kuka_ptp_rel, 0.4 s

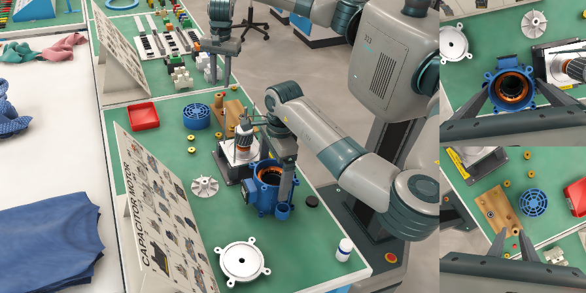R joints 98 56 -90 119 97 -93 11, 517 -288 948, 0 0 -100, 79 -61 0, 35. L joints 86 40 -81 119 90 -96 -104, 520 165 908, -1 0 -100, -4 -100 1, 128. Torso joints 634. Base. Camera 878 769 1621, -24 -71 -66, -95 32 0

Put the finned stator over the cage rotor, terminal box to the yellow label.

L: PTP_REL {A1 -0.38, A2 0.04, A3 -0.14, A4 0.17, A5 -0.43, A6 0.20, A7 0.10}
